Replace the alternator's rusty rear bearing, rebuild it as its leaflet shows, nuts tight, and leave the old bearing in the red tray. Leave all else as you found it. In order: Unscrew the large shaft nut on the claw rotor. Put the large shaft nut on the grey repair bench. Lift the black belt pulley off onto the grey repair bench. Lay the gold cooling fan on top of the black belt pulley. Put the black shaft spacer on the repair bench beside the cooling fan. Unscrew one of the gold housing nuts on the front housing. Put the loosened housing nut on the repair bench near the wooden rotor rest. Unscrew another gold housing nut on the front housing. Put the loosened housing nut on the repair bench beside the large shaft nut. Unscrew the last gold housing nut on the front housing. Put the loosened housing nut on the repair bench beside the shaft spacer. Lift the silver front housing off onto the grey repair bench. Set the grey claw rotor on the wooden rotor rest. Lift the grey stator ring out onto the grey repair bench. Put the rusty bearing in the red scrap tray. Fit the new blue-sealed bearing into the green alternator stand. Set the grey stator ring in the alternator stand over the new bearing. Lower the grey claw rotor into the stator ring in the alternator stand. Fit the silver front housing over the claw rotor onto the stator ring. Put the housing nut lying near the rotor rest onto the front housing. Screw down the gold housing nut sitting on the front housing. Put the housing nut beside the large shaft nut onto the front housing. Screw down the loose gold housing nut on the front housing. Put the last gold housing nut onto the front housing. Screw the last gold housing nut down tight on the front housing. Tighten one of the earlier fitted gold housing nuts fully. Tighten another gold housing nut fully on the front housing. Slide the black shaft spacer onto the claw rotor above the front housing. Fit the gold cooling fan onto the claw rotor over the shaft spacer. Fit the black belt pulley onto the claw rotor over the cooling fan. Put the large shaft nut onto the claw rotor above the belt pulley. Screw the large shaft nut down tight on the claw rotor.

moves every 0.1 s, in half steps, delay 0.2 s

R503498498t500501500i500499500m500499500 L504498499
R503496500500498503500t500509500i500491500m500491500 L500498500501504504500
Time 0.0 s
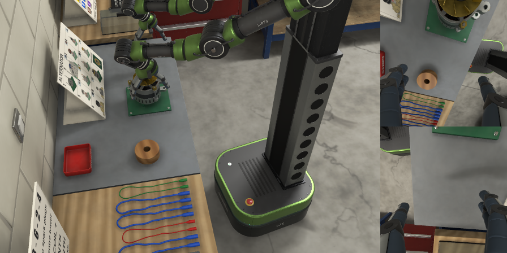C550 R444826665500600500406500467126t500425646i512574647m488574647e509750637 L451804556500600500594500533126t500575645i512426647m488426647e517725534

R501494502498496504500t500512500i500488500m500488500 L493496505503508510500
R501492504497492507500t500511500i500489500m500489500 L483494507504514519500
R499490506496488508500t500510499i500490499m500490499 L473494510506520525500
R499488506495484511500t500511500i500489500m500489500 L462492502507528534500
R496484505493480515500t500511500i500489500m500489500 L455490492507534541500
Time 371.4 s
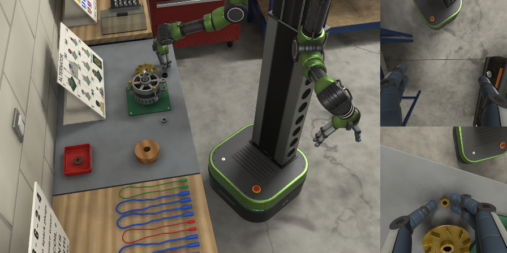C550 R458857656502600496551495414023t500480646i512520646m488520647e543762635 L623798480500600500600500505126t500575645i512426647m488426647e605761563

Rt500506500i500495500m500495500
Rt500506500i500495500m500495500
Rt500506500i500495500m500495500
Rt500500499i500499500m500494500
Rt500499499i500500499m500493499
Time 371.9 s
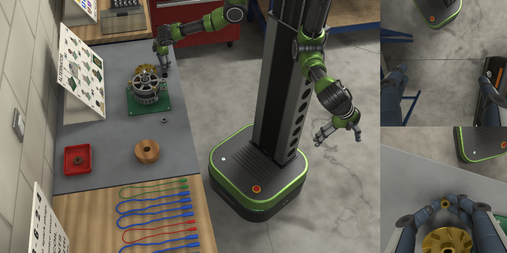C550 R458857656502600496551495414009t500487646i512514647m488513647e543762635 L623798480500600500600500505126t500575645i512426647m488426647e605761563

Rm500493499
R501500502t500501500i500499500m500495499
Rt500507498i500495499m500495498
R501496502t500512495i500491497m500491495
R501490502t500515493i500489496m500488494
R499474498500498500500
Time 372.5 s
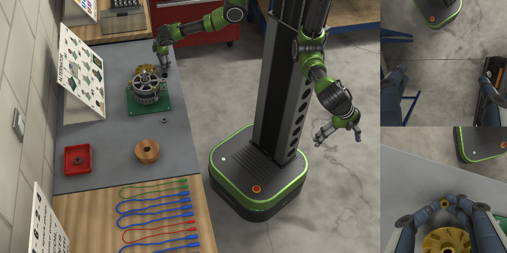C550 R458857656502600496551495414007t500487645i512512647m488510647e543762635 L623798480500600500600500505126t500575645i512426647m488426647e605761563

R498458494500494500500t500509496i500493497m500491496
R496440483500486500500t500508497
R494424470500476500500
R489418456500466500500
R487422448500458500500
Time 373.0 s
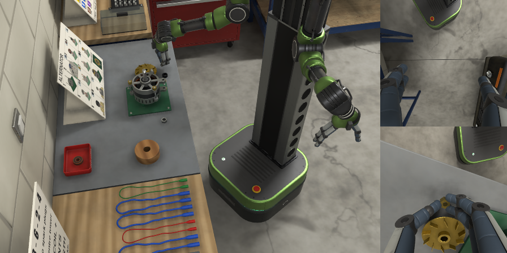C550 R457848653502600496556495418006t500488645i512512646m488510647e547762635 L623798480500600500600500505126t500575645i512426647m488426647e605761563

R487430443500454500500t500510496i500492497
R483438441500452500500t500512495i500491496m500490495
R483446441499452498500t500510496i500492497m500491496
R483450441499454498500t500509497m500492497
R484454440499454498500i500493498
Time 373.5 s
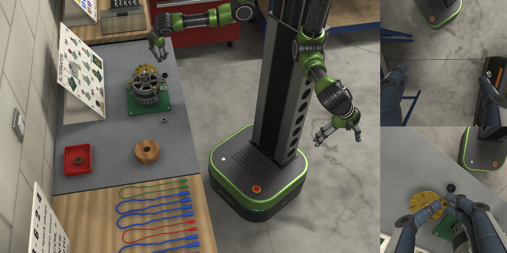C550 R454833641504600498580496440006t500488645i512512646m488509646e551761636 L623798480500600500600500505126t500575645i512426647m488426647e605761563

R484458440498454501500
R484462440498452501500
R483466441498452501500
R484468443500454500500
R484472443500454500500
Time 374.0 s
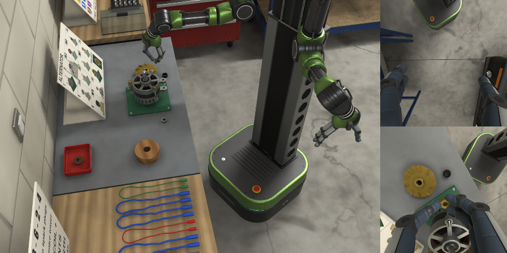C550 R450824629504600499596495471006t500488645i512512647m488510647e550761638 L623798480500600500600500505126t500575645i512426647m488426647e605761563

R485480444498456501500
R488488452497462500500
R491500463497470500500
R494512477499480498500
R496514488
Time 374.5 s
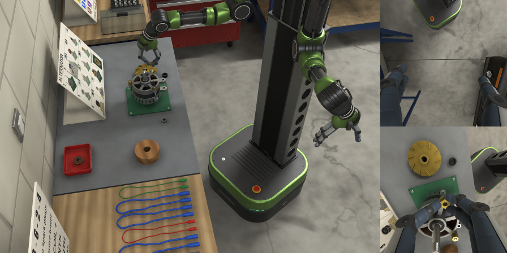C550 R447821617505600500600495501006t500488645i512512647m488510647e546762638 L623798480500600500600500505126t500575645i512426647m488426647e605761563

R499510496i500492497
R502504499498498501500
hold
hold
hold
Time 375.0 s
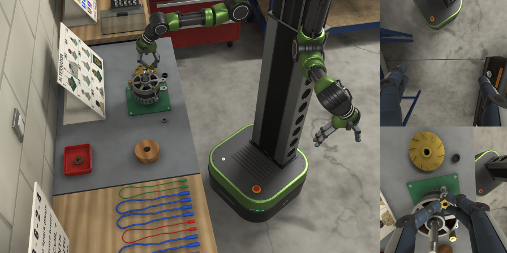C550 R447823616505600500600495506006t500488645i512512647m488510647e545762638 L623798480500600500600500505126t500575645i512426647m488426647e605761563

R501500502
R502504503
R502506503
R502508503
R501508502
R501508502
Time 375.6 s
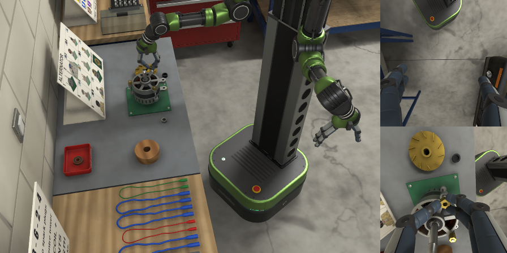C550 R447824616505600500600495506006t500488645i512512647m488510647e545762638 L623798480500600500600500505126t500575645i512426647m488426647e605761563

R500506500
hold
hold
hold
Ri500491496m500492497
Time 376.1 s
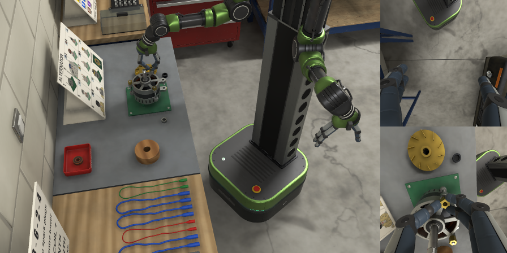C550 R447825616505600500600495506006t500488645i512512647m488510647e545762638 L623798480500600500600500505126t500575645i512426647m488426647e605761563

hold
R501500502
R501504502
R501508502
R501510502
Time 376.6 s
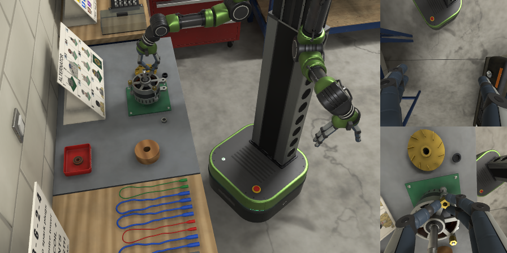C550 R447825616505600500600495506006t500487645i512512646m488510647e545762638 L623798480500600500600500505126t500575645i512426647m488426647e605761563

R501508502500522500500
R502504503500562500500
R501502504502598499500
R501500504502622499500
R502500506501634502500
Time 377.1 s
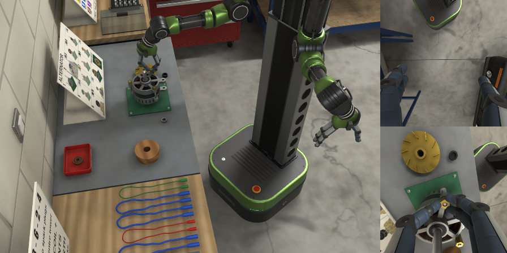C550 R447827616505600498597494478006t500487645i512511646m488510647e543762638 L623798480500600500600500505126t500575645i512426647m488426647e605761563

R502500506501638502500t500511496
R503498505501638502500t500512495i500490496m500490496
R503500505503638500500t500513494i500489495
R504500502502638499500
R504498502502638499500t500511495i500490496
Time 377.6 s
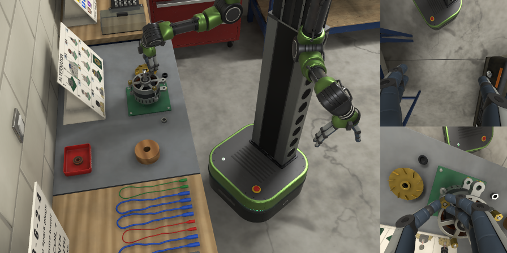C550 R447827617502600495535494407006t500488645i512511646m488510647e533762634 L623798480500600500600500505126t500575645i512426647m488426647e605761563

R504498502502622499500t500507498i500494498m500494498
R503498500502580499500t500501500i500499500m500499500
R501498502500520500500t500499500i500501500m500501500
R500500500499452498500t500498500i500502500m500503500
R497500500499400498500t500497500i500503500m500504500
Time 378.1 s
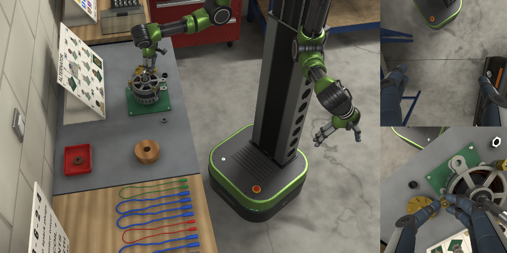C550 R448827617498600496464496407008t500486646i512512646m488511647e523761631 L623798480500600500600500505126t500575645i512426647m488426647e605761563

R497500500500372500500t500494500i500506500m500509500
R498500501500362500500t500494499i500507500m500509499
R500500500501358502500i500504500m500506499
R500498500500358503500t500498500m500502500
R500498500500358503500
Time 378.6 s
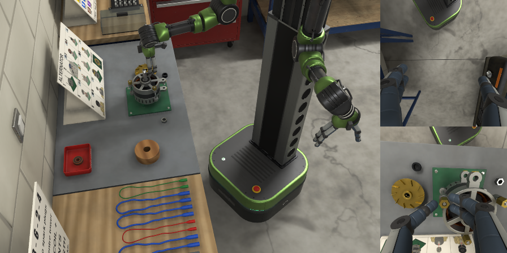C550 R447827616503600495547494412023t500479645i512519646m488520646e533762634 L623798480500600500600500505126t500575645i512426647m488426647e605761563

R500498500500360503500m500499500
R500498500500366503500t500501500
R498498501500380503500t500504500i500496500m500495500
R497498502500418503500t500505500m500495500
R497498502i500496500m500495500
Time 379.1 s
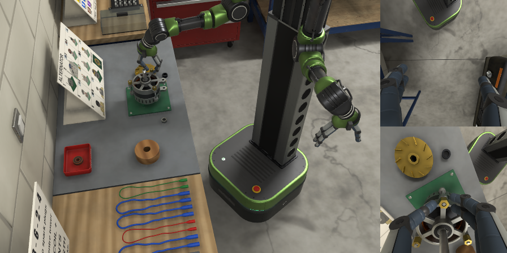C550 R447827616506600500600494492022t500480645i512519646m488519647e544762638 L623798480500600500600500505126t500575645i512426647m488426647e605761563

R500500503500484503500t500505500i500496500m500495500
R501500502498502501500t500505500i500496500m500495500
R502500503500538500500i500501500m500499500
R502498503500578500500t500505500
R501500504500610500500t500503498i500497499m500496498
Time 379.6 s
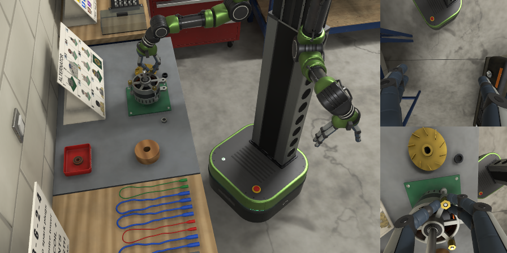C550 R447827616505600500600495505010t500486646i512514647m488514647e545762638 L623798480500600500600500505126t500575645i512426647m488426647e605761563

R501500504500630500500t500508496i500492498m500492497
R502500506501638502500t500513494i500488496m500488496
R503498505501642502500t500514494
R502498503501642502500
R504498502503642500500
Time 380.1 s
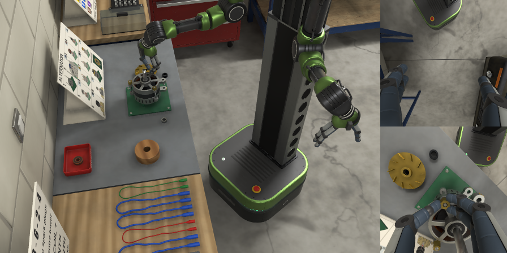C550 R447827617504600496566494425007t500488645i512512646m488511646e537762636 L623798480500600500600500505126t500575645i512426647m488426647e605761563

R504498502502642499500t500512495
R506498501502642499500t500511495i500493497m500492496
R503496500502610499500t500505498i500497499m500496499
Rt500499500i500501500m500501500
Rt500498500i500502500m500502500
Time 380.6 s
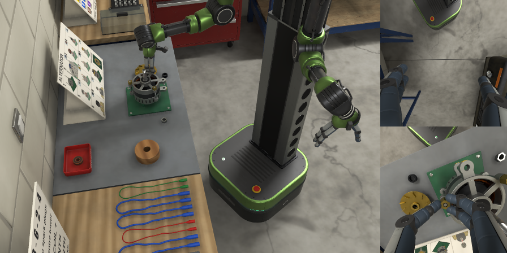C550 R448827617498600496472495404007t500488645i512513646m488511646e525762631 L623798480500600500600500505126t500575645i512426647m488426647e605761563

Rt500497500i500503500m500503500
Rt500496500i500503500m500504500
Rt500495500i500505500m500507500
Ri500505500m500505500
Rt500497500i500502500
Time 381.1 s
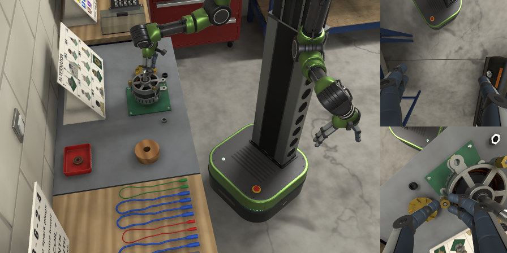C550 R448827617498600496462496408017t500483645i512517646m488516646e523761631 L623798480500600500600500505126t500575645i512426647m488426647e605761563

R501500502498486501500
R500500500498446501500
R502500499498402501500
R500500500500374500500
R500498500500362500500
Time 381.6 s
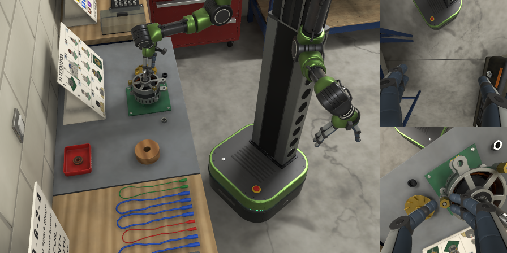C550 R447827616499600494487494401022t500480645i512520646m488519647e526762632 L623798480500600500600500505126t500575645i512426647m488426647e605761563

R500498500501360502500
R500498500501358502500
R500500500501358502500
R500498500500360503500
R500498500500366503500
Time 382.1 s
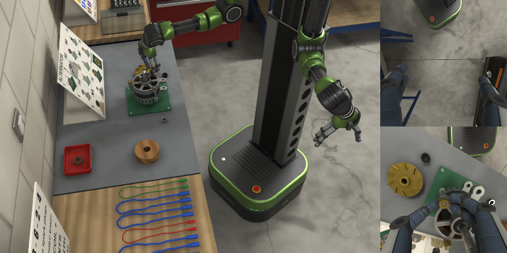C550 R447827616505600497578494438022t500480645i512519646m488519647e539762636 L623798480500600500600500505126t500575645i512426647m488426647e605761563

R498498501498378504500t500502500i500497500m500497500
R497498502501412504500t500504500i500496500m500495500
R497498502500452503500i500496500
Rt500504500i500495500m500495500
R500500503498498501500t500504500i500495500m500495500
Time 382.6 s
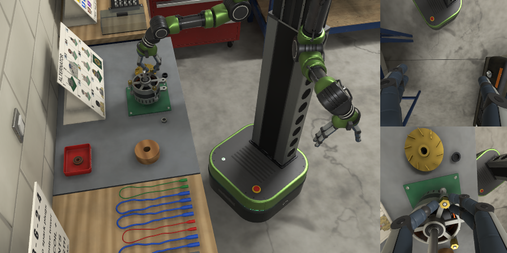C550 R447827616505600501599495510016t500483645i512516646m488515647e545762638 L623798480500600500600500505126t500575645i512426647m488426647e605761563

Rt500504500i500500501m500495500
R501500502500504500500t500504501i500501500m500500499
R501500502500536500500t500501500i500497499m500498499
R502500503500574500500t500505497i500492497m500494497
R502500503500608500500t500508496i500490497m500490497
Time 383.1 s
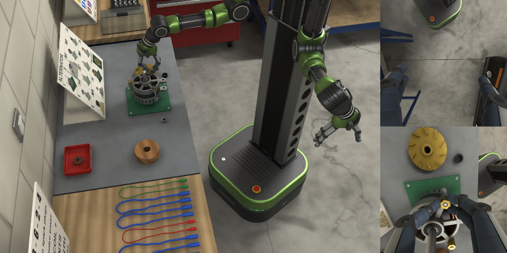C550 R447827616505600500600495506011t500487646i512515647m488513647e545762638 L623798480500600500600500505126t500575645i512426647m488426647e605761563

R501500504500628500500t500509496m500492497
R501498504501638502500i500493497m500494498
R501498504501642502500t500510496
R502498503503642500500t500511495i500493497m500493497
R502498503502642499500t500512495i500492497m500492497
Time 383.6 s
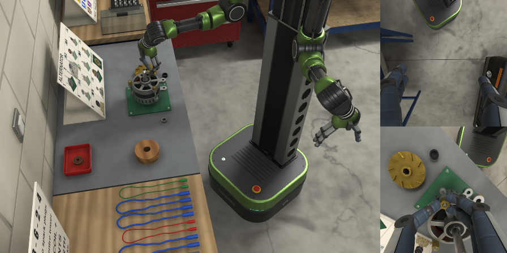C550 R447828616504600496567494426007t500487645i512512646m488511646e537762636 L623798480500600500600500505126t500575645i512426647m488426647e605761563

R504498502502642499500t500512495i500491497m500491497
R504498502500642500500i500492497
R504496502502614499500t500505498i500496499m500496499
Rt500499500i500501500m500500499
R500498500500500500500t500498500i500502500m500501500
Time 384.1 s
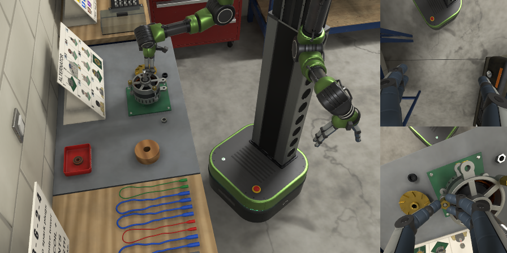C550 R448828617498600495474495404007t500487644i512512646m488511646e525762631 L623798480500600500600500505126t500575645i512426647m488426647e605761563

R499498498497436500500t500497500i500502500m500503500
R499498498497390500500t500496500i500503500m500504500
R498498501500368500500t500495500i500505500m500507500
R500500500501360502500t500495501
R500500500501358502500t500497501
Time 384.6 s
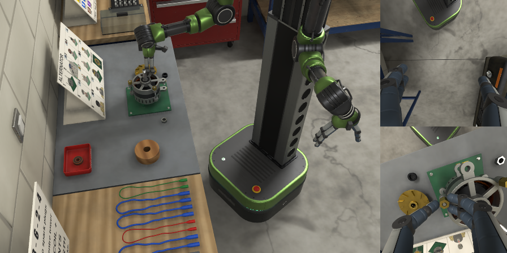C550 R447827616501600494514494401017t500482645i512517647m488515646e529762633 L623798480500600500600500505126t500575645i512426647m488426647e605761563

R500500500501358502500
R500498500500358503500
R500498500500362503500
R500498500500368503500
R497498500500390503500t500505500i500495500m500496500
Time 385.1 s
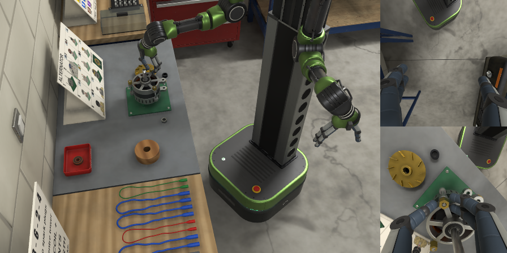C550 R447828616506600498592494462023t500479646i512519647m488519646e542762637 L623798480500600500600500505126t500575645i512426647m488426647e605761563

R496498501500430503500
R497498502500466503500t500506500i500495500m500496500
Rt500506500i500495500m500496500
R501500502498512501500t500506500i500499500m500496500
R502500503500552500500t500506499m500496500
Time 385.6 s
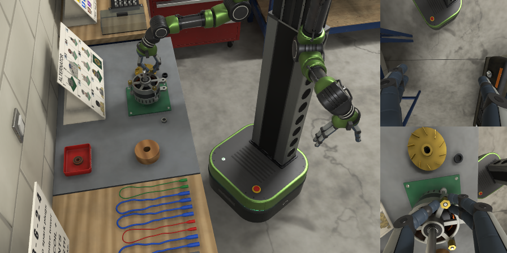C550 R446827616505600501599495511012t500486646i512515647m488515646e545762638 L623798480500600500600500505126t500575645i512426647m488426647e605761563

R502500503500590500500t500504498i500495498m500498499
R503500505500618500500t500509496i500491497m500495498
R503500505500632500500t500514493i500487495m500491496
R503498505501640502500i500489496
R503498505503642500500m500493497
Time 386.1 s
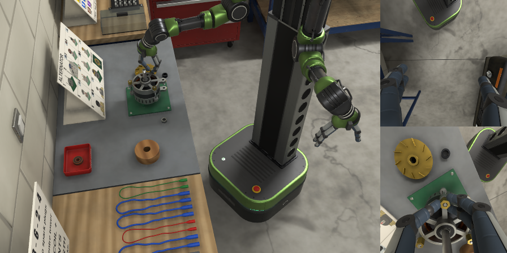C550 R447828616505600497588494452008t500488645i512513646m488512646e541762637 L623798480500600500600500505126t500575645i512426647m488426647e605761563

R504498502503644500500i500492497
R506498501502644499500
R504498499502644499500m500492497
R504498499502636499500t500510496i500494498m500494498
R503496500502596499500t500503498i500498499m500498499
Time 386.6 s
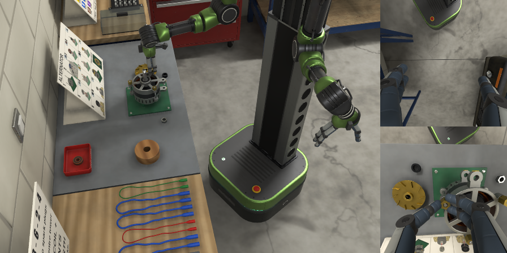C550 R447828617500600494503494400006t500488645i512512646m488512646e529762633 L623798480500600500600500505126t500575645i512426647m488426647e605761563

Rt500499500i500501500m500501500
Rt500498500i500502500m500502500
R500498500t500497500i500503500m500503500
Rt500496500i500504500m500504500
Rt500494500i500506500m500506500
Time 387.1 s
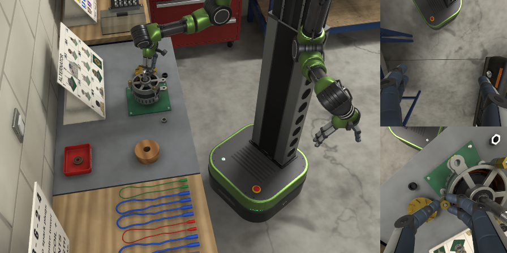C550 R448828617498600496462495408012t500485645i512514646m488514646e523761631 L623798480500600500600500505126t500575645i512426647m488426647e605761563

Ri500505500m500504500
Ri500503500
R501498502500476500500m500501501
R500498500500432500500
R500498500500392500500
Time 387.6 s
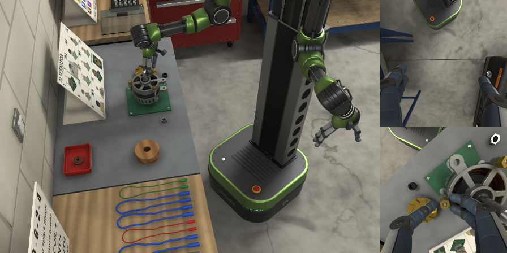C550 R447828617498600495465495407023t500479645i512520646m488519646e523761631 L623798480500600500600500505126t500575645i512426647m488426647e605761563

R500498500500368500500
R500498500500360500500
R501498502501358502500
R501500502501360502500
R500500500500360503500
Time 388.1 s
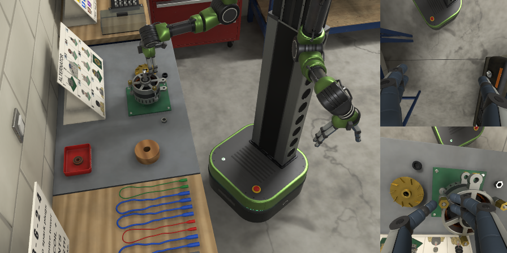C550 R447827616503600495551494414023t500479645i512520646m488519647e534762635 L623798480500600500600500505126t500575645i512426647m488426647e605761563

R500498500500362503500
R500498500500368503500
R498498501500386503500t500504500i500496500m500495500
R496498501500424503500
R497498502500462503500t500504500i500496500m500494500
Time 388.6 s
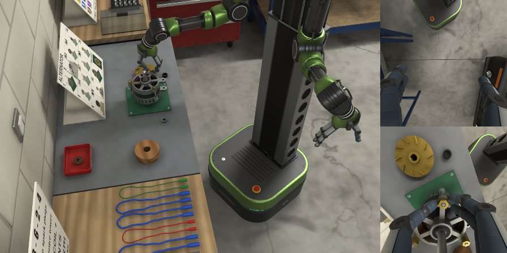C550 R447828616506600500600494495022t500480645i512519646m488519647e544762638 L623798480500600500600500505126t500575645i512426647m488426647e605761563

Rt500504500i500496500m500494500
Rt500504500i500496500m500494500
Rt500504500i500500501m500499499
R501500502500512500500t500504500i500501500m500500499
R501500502500548500500t500503499i500497499m500495498
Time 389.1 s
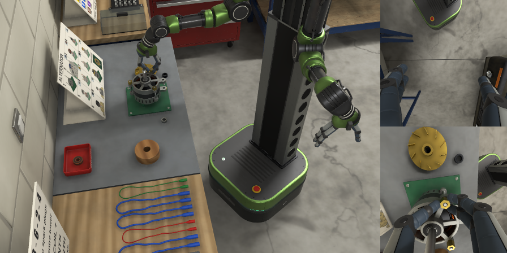C550 R447827616505600501599495512011t500486645i512515647m488512647e545762638 L623798480500600500600500505126t500575645i512426647m488426647e605761563

R502500503500586500500t500507497i500492497m500490497
R502500506500616500500t500512494i500488495m500487495
R502500506501632502500t500513494m500489496
R502498506501640502500
R503498505501642502500t500513494i500491497
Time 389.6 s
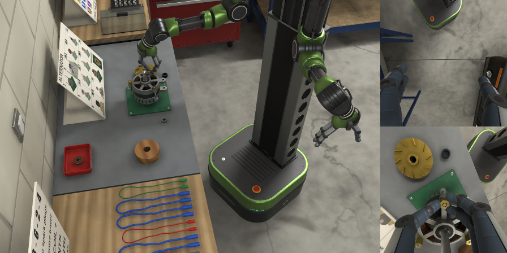C550 R447828616505600497589494454007t500487645i512512646m488510646e541762637 L623798480500600500600500505126t500575645i512426647m488426647e605761563

R503498505501642502500
R504498502502642499500
R506498501502642499500
R506498501502638499500t500510496i500493498m500492497
R504498502502600499500t500504498i500497499m500497499
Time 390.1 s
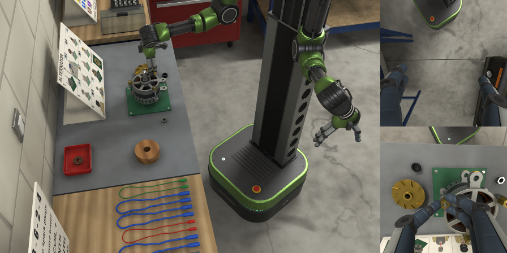C550 R447828617500600494505494400006t500488644i512512646m488510646e529762633 L623798480500600500600500505126t500575645i512426647m488426647e605761563

R503498500502550499500t500499500i500501500m500501500
R501498502500478500500t500498500i500502500m500502500
R500498500500420500500t500497500i500503500m500503500
R498498501500380500500t500496500i500504500m500504500
R498498501500364500500t500495500i500506500m500508500
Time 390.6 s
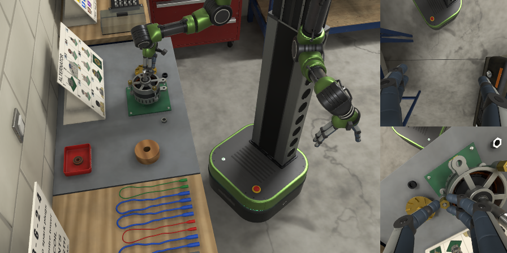C550 R447828616499600495481495402011t500485645i512514646m488512646e525762632 L623798480500600500600500505126t500575645i512426647m488426647e605761563

R500498500500358500500i500504500m500508500
R500498500501356502500m500505500
R499498498500358503500m500501500
R497498500500358503500
R497498500500364503500
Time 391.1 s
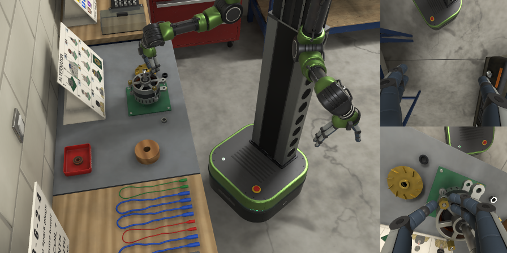C550 R447828616505600496573494432023t500480645i512519646m488520646e538762636 L623798480500600500600500505126t500575645i512426647m488426647e605761563

R498498501500370503500
R498498501499400506500t500504500i500496500m500495500
R497498502499442506500
R498498501500476503500m500495500
Rt500504500i500496500m500495500
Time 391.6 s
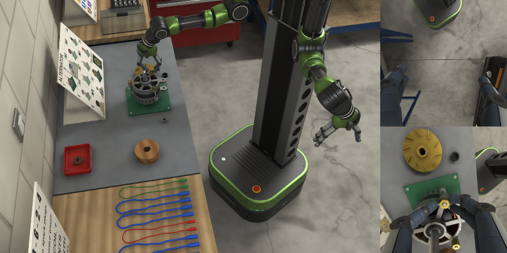C550 R447828616505600500600495508017t500482645i512517646m488516647e545762638 L623798480500600500600500505126t500575645i512426647m488426647e605761563

R501500502500522500500i500496500m500495500
R502500503500564500500t500504500i500501500m500495500
R501500504500600500500t500504501m500501500
R501500504500624500500t500503499i500497499m500497499
R502500506500636500500t500507496i500493498m500494497
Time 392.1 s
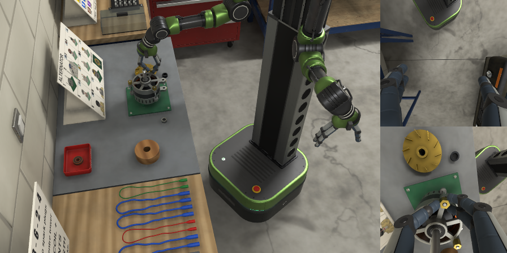C550 R447828616505600499598495483011t500486646i512516646m488512647e544762638 L623798480500600500600500505126t500575645i512426647m488426647e605761563

R503500505501640502500t500511494i500490497m500491496
R503498505501642502500t500512494i500491497m500491496
R505498504503642500500i500491497
R505498504502642499500
R504498502502642499500
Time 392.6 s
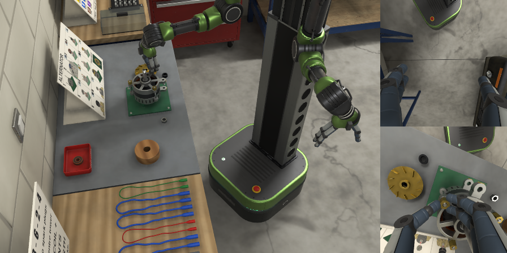C550 R447828616502600495537494407008t500487644i512513646m488510646e533762634 L623798480500600500600500505126t500575645i512426647m488426647e605761563

R504496502502626499500t500507497i500495498m500495498
R504496502502582499500t500501500i500499500m500499500
Rt500499500i500501500m500501500
Rt500497500i500502500m500502500
Rt500496500i500503500m500503500
